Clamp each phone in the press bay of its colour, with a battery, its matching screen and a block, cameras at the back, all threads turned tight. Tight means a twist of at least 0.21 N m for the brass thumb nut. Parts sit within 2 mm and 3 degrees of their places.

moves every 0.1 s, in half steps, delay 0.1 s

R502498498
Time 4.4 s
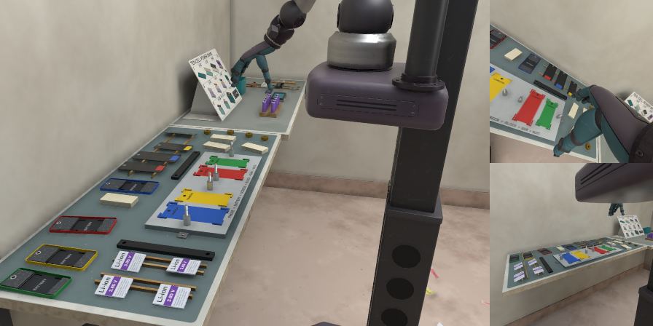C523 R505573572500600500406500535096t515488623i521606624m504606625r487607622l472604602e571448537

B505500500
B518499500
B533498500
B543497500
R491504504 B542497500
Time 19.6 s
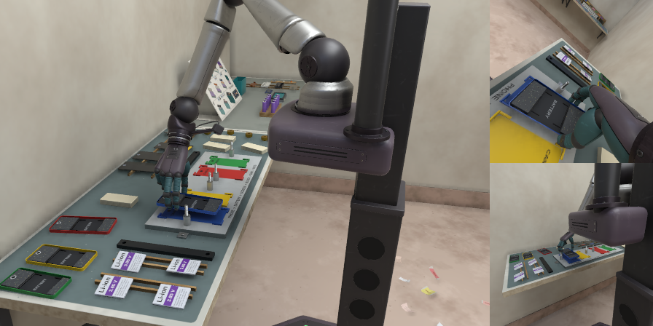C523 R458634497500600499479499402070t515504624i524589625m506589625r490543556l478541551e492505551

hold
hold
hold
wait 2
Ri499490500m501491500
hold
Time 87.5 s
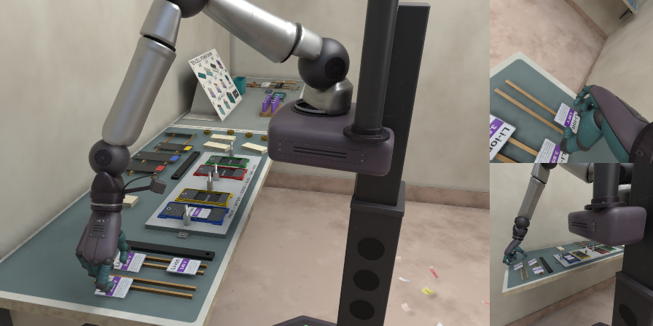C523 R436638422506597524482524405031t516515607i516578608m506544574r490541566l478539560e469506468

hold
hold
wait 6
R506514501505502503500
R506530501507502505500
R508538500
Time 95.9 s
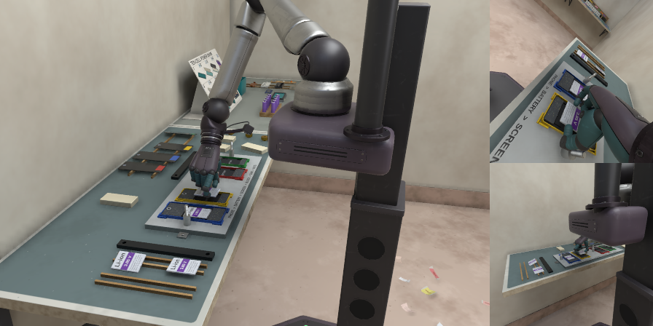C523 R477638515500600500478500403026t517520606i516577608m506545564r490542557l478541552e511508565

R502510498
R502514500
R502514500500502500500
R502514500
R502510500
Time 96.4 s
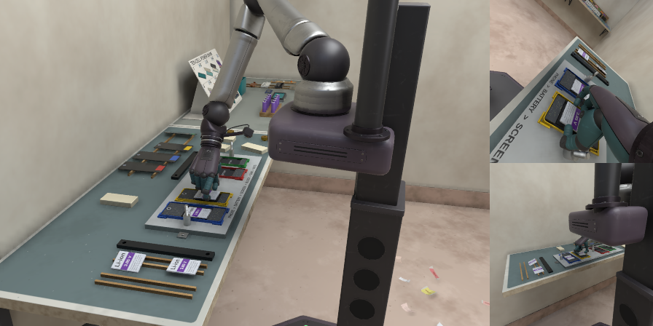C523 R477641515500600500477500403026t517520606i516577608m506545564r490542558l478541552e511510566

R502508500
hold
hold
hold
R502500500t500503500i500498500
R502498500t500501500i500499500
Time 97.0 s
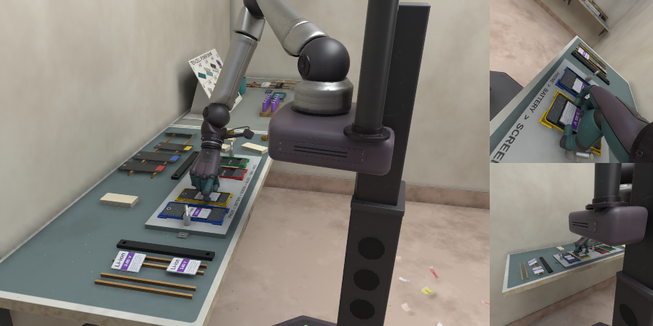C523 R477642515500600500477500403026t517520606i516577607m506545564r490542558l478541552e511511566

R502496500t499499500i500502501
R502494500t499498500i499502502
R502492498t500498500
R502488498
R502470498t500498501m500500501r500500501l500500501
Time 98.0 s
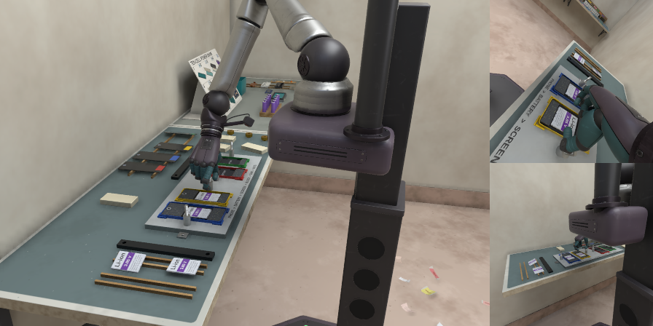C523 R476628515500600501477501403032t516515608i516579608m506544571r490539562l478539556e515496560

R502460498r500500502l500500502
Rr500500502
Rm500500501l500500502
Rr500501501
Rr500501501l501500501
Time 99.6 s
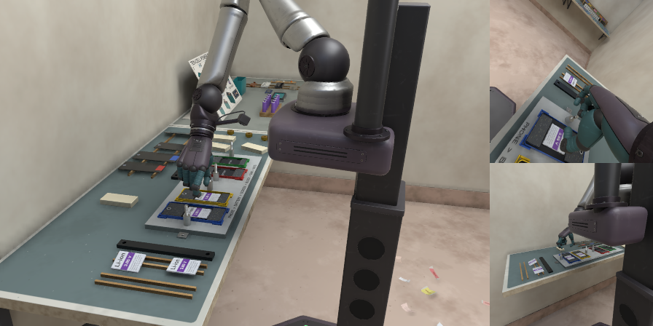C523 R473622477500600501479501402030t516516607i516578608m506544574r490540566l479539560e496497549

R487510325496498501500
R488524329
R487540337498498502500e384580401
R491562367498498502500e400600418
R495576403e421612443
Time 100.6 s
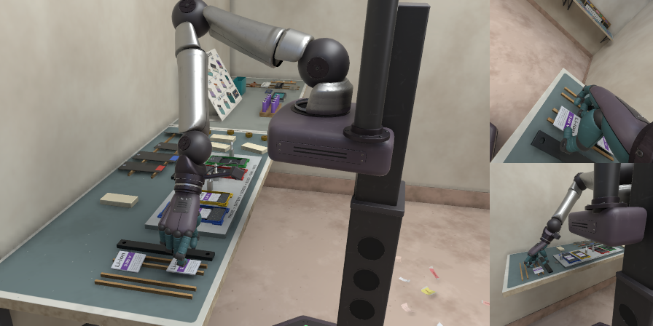C523 R469638438500600499480499402030t516516607i516578608m506544574r490540566l479539560e466523527

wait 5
R502498502
R503498504
hold
hold
hold
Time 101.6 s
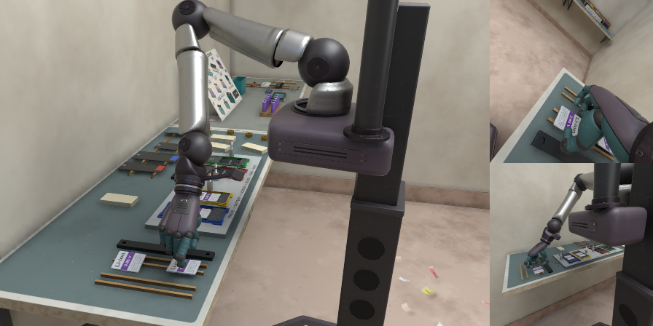C523 R469638438499600499480499402030t516516607i516578608m506544574r490540566l479539560e467523527

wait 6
R502514502502500500500
R500530502504500499500
R500536502
R500532502
R502522502
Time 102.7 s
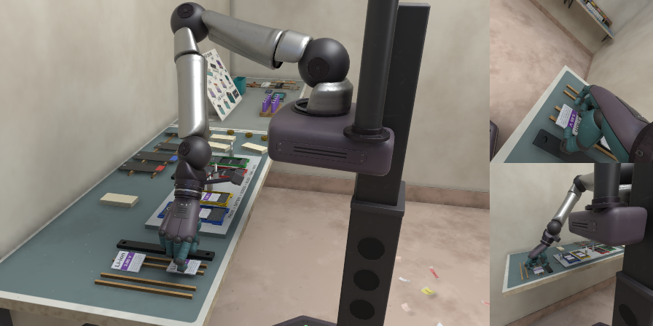C523 R469642438500600501480501402030t516516607i516578608m506544574r490540566l479539560e465527526

R502514502500500500500
hold
hold
hold
hold
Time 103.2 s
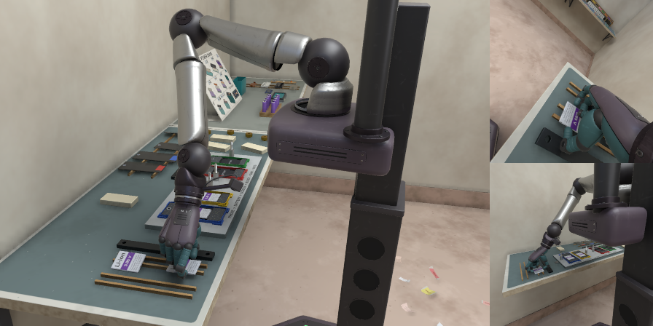C523 R469645438500600501480501402030t516516607i516578608m506544574r490540566l479539560e465529526

Rt501504499i501495500
hold
Rt501506499i501495500
Rt500501500i500499500
Rt500504499i500496499m500500498r500500498l500500498
Rm500500497r500500497
Rt500505499m500500497l500500497
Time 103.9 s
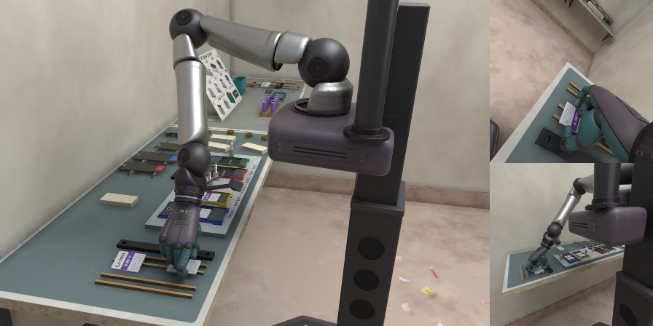C523 R469645438500600501480501402027t516518607i516576608m506544573r490540564l479540558e465529526

Rm500500497r500500497
Rm500500497r500500497l501500498
Rm500500497l501501498
Rm500500497r499500497l500501498
hold
Rm500500497r500501498l500500498
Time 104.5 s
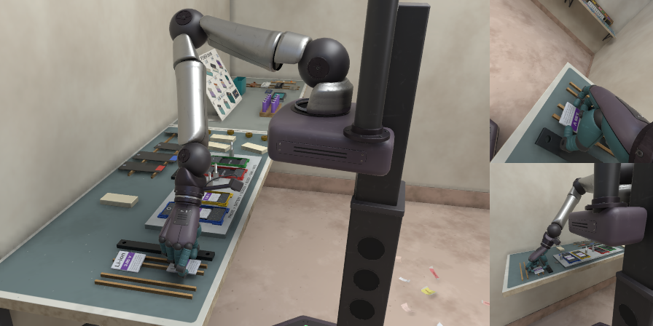C523 R469645438500600501480501402027t516518607i516576608m506544567r490540559l479541554e465529526

hold
R502496502
R502494502r499501499l500501499
R502492500
R502480500
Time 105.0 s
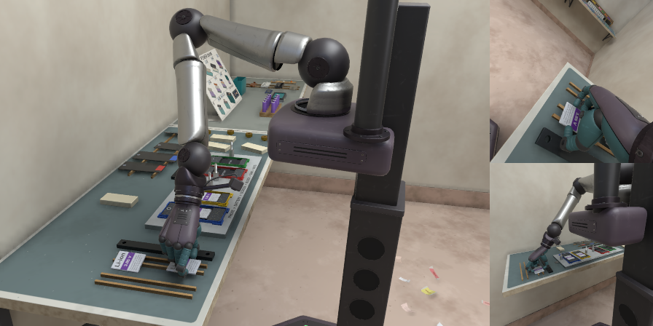C523 R469644438500600501480501402027t516518607i516576608m506544565r490542558l478541552e465528526

R502460500
R504434509
R507410525
R511400555
R516406591
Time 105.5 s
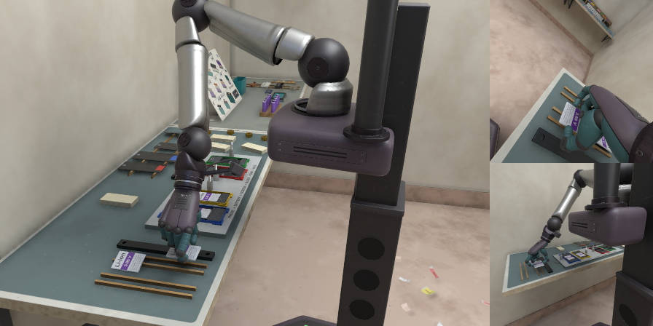C523 R470632441500600501480501402027t516518607i516576608m506544565r490542557l478541552e470513527

R521424622
R525446644
R527466656
R528480660e619450586
R529490662e617458574
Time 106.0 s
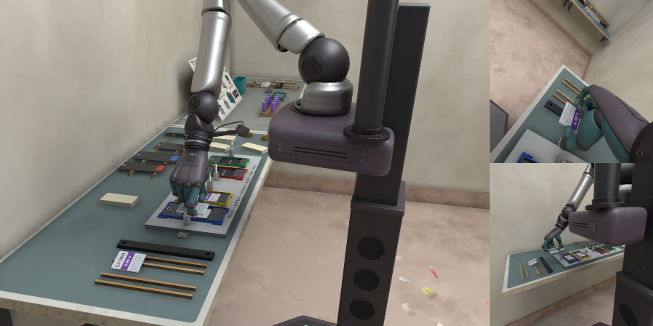C523 R473621468500600501480501402027t516518607i516576608m506544565r490542557l478541552e491498544

R529496662500502498500e612464561
R529498662e608468550
R529498663e602472539
R529498663e594476530
R529498663e585482526
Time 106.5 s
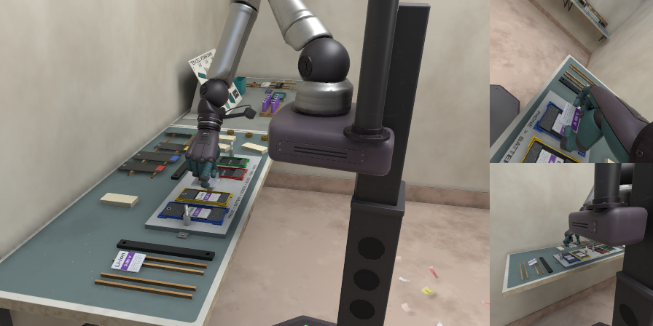C523 R478620499500600500479500402027t516518607i516576608m506544565r490542557l478541552e513492555

R529500663e574488522
R529500663e563494520
R529500663e555500519
R529498662e549506519
R527500662502502500500e541514522
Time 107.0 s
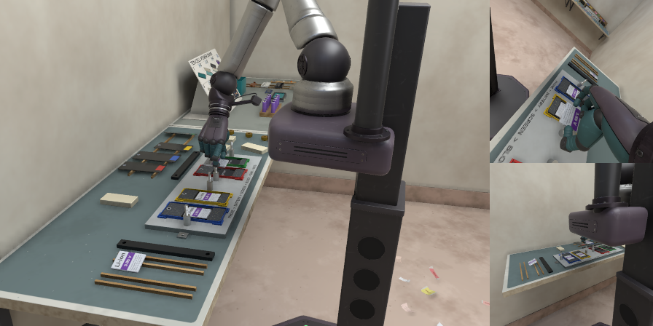C523 R483620532500600500479500402027t516518607i516576608m506544565r490542557l478541552e526491559

R529502662e535522523
R529506662e528532529
R529512662e521544534
R527526656e514560540
R526544650e507576545
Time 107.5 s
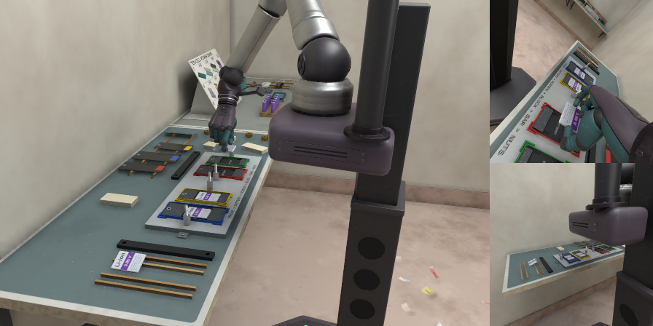C523 R488622564500600500478500402027t516518607i516576608m506544565r490542557l478541552e532497565

R521564624e499588547
R516578591e492590542
R511578553
R507562525
R504538507
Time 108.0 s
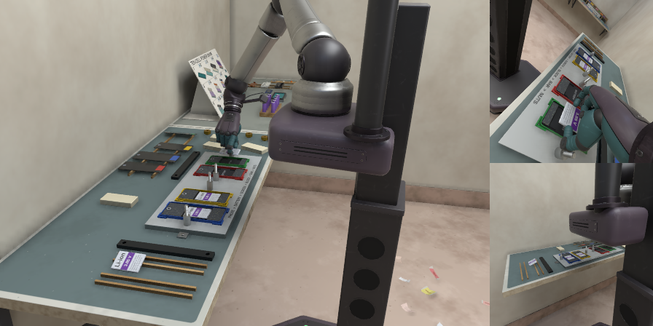C523 R491636581501600500479500402027t516518607i516576608m506544565r490542557l478541552e531513573

R502518502
hold
R500502498
hold
hold
hold
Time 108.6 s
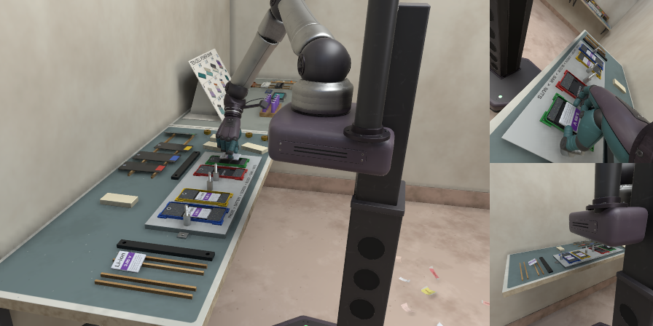C523 R491638582501600501479501402027t516518607i516576608m506544565r490542557l478541552e530515574

hold
hold
Ri501495498r500501500
R501498494
hold
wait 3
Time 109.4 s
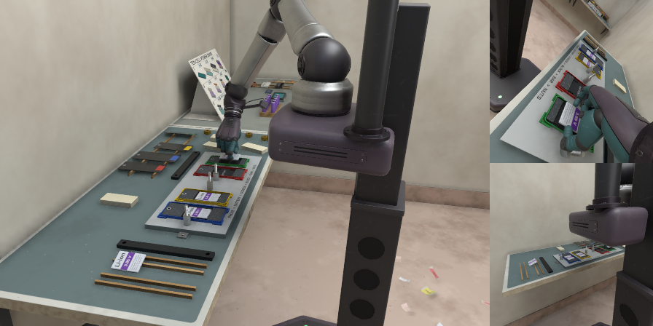C523 R491638581501600501479501402027t516518607i516576608m506544565r490543557l478541552e530515574

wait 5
R500500498
R502506498500502500500
R502510498
R504514497498504502500
R504514497498504502500
R501512496
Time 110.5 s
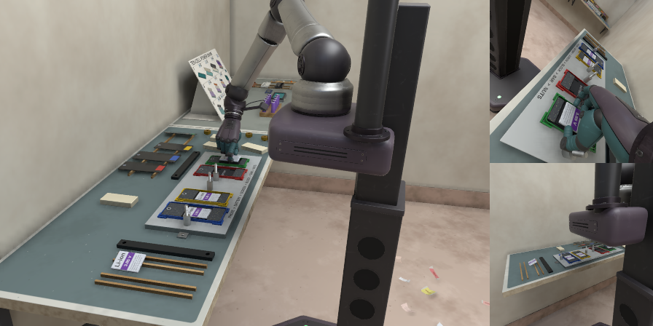C523 R491640581500600500477500403027t516518607i516576608m506544565r490543557l478541552e531517574

R502510498500502500500
hold
hold
hold
Rt500502499i500497499
R502498498t500501500i500499500
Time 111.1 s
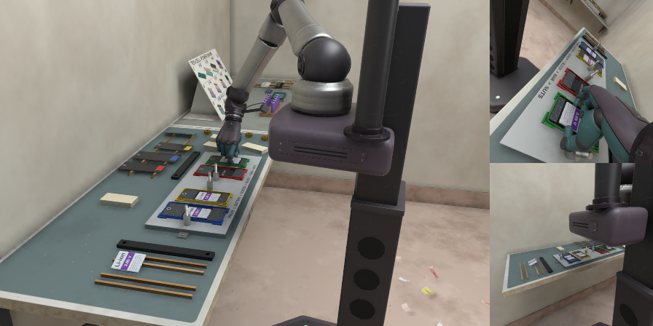C523 R491642581500600500476500403027t516518607i516576608m506544565r490543557l478541552e531518575

R502496498t499498501i500502500
R502494498t499497501i500502500
R500490498
R500486498m500500501r500500501l500500501
R502470498t501500500m500499505r500500502
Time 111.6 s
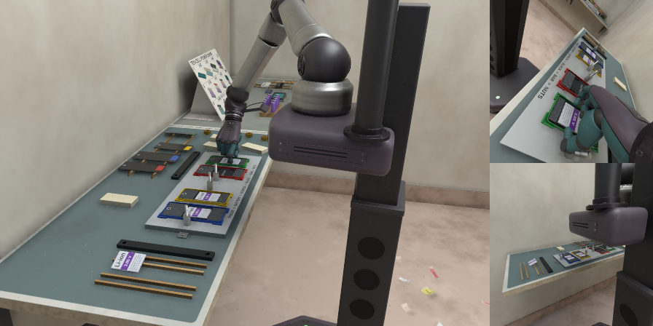C523 R491641581500600500476500403031t515516608i516578608m506544565r490543558l478541552e531517575

R502448498m500500506r500497504l501497503
R502420498m500500506r500498504l501498504
R502402498m500500504r500500502l500499502
R502408498m500500503r500500502l500500502
R502430498r500499503
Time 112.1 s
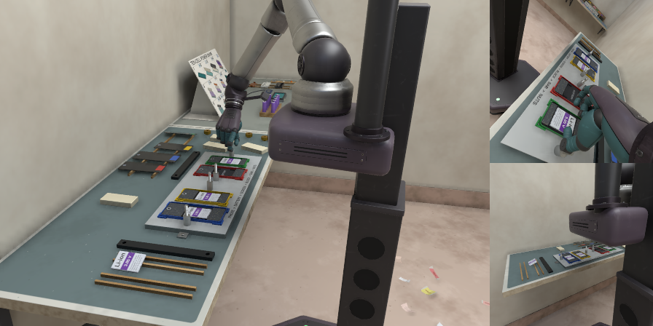C523 R491627581500600500476500403030t516516608i516578608m506543573r490541562l478539556e533506571

R502460498l501500502
Rr500500502
R502492498r500500502l500500502
hold
Rl500500501
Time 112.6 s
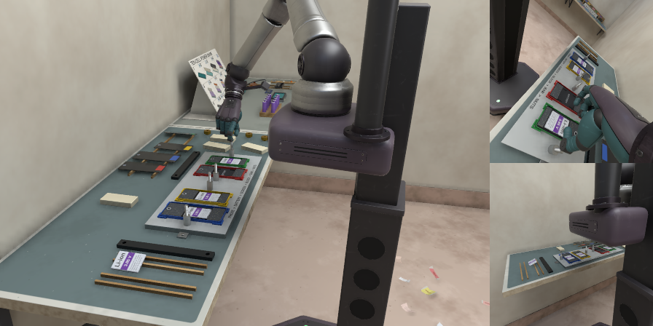C523 R491622581500600500476500403030t516516608i516578608m506544574r490540566l478539559e534503569

hold
R499498494t499496504i499505506
R494498479t499495506
R483498455500502500500i499503505
R470498420500508500500
R457498390500514500500
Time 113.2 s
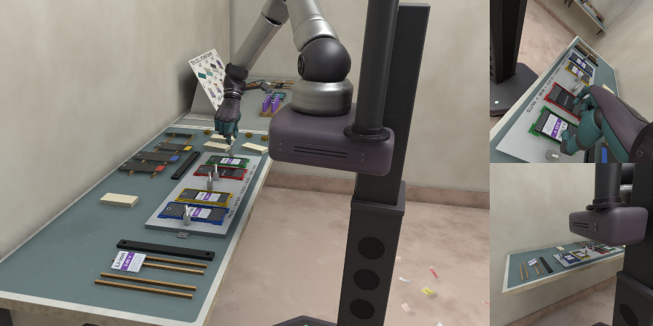C523 R489622576500600500475500403037t515511613i515583614m506544574r490540566l478539559e533501568

R448498366502526500500
R444498352500536500500e482458471
R442498346500546500500
R442496344500554500500
R442498344500558500500
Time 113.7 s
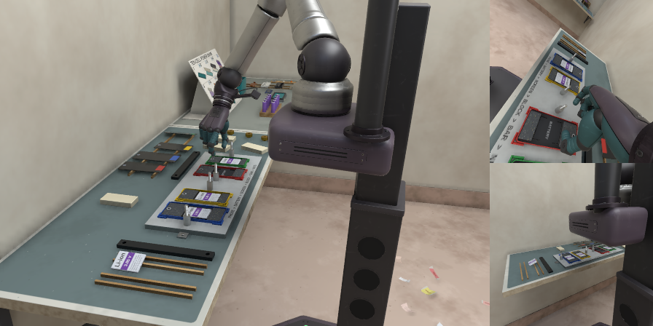C523 R478622548501600500453500412037t515511614i515583614m506544574r490540566l478539559e530494563

R442496346500560500500
R442498346500560502500
R442498346500560502500
R442498346500560500500
R442496346500560500500e468610555
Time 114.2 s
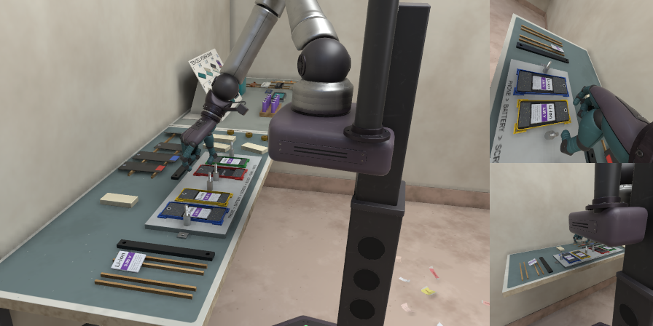C523 R467622521501600500424501435037t515511614i515583614m506544574r490540566l478539559e528495563

R442496346500560500500e442642555
R442496346500560500500e406662539
R441496349500560500500e364662505
R441496349502560502500e327648464
R441498349502560502500e309634422
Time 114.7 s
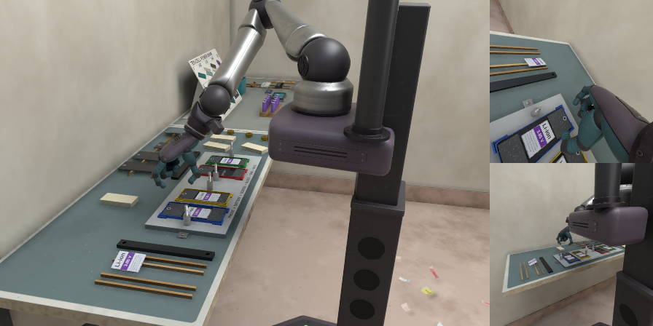C523 R454622488502600499404502473037t515511614i515583614m506544574r490540566l478539559e508525570

R440500347502560502500e303614385
R440504347500556502500e315596354
R442510346500552500500e336582333
R445524350500542500500e365578329
R449538357502532500500e393570334
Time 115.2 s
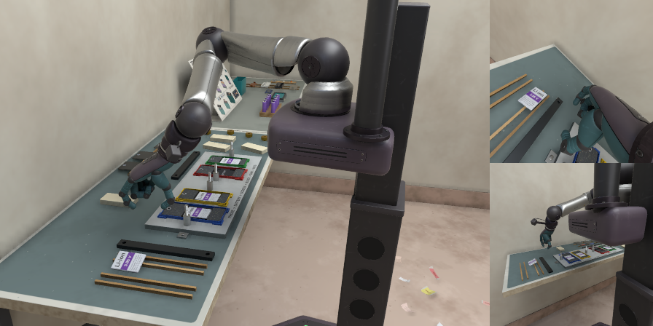C523 R442623458502600499401502510037t515511614i515583614m506544574r490540566l478539559e473545543

R458556384502520502500e426562364
R471566418500512502500e455556401
R485560454e480548441
R494546479
hold
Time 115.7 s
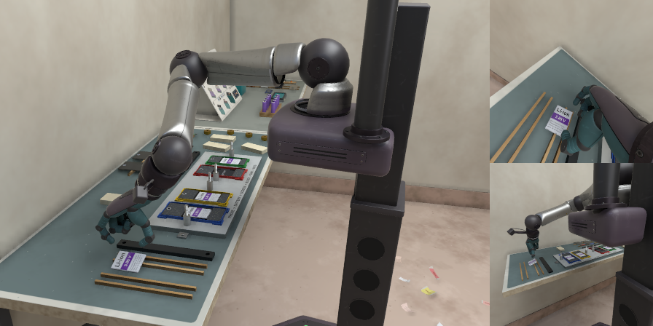C523 R436634442502600499402502520037t515511614i515583614m506544574r490540566l478539559e463555524

hold
R502504502
hold
R502500502
hold
hold
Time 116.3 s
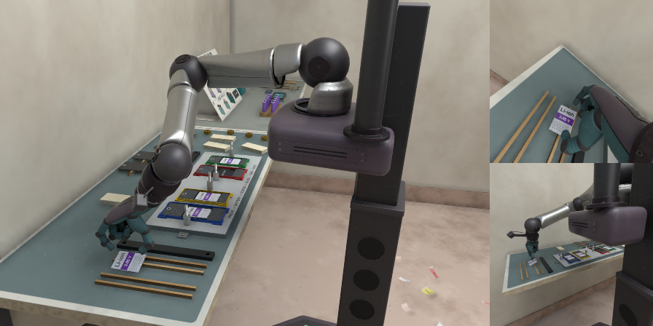C523 R435636442502600499402502519037t515511614i515583614m506544574r490540566l478539559e463557524

hold
hold
R503498504
hold
hold
hold
hold
R502498502
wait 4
R504516501502502500500
R504534499502506500500
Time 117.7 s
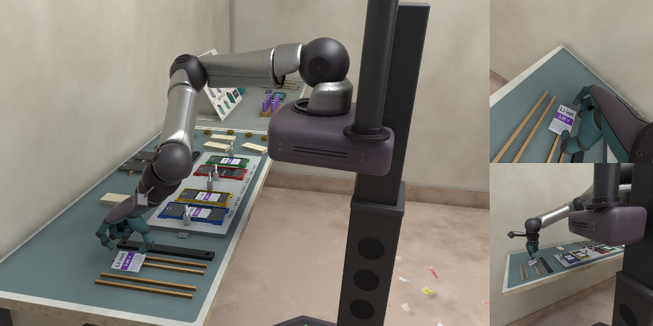C523 R436636442502600499402502519037t515511614i515583614m506544574r490540566l478539559e464557524

R504542499
R504536499
R504526499
R502516502
hold
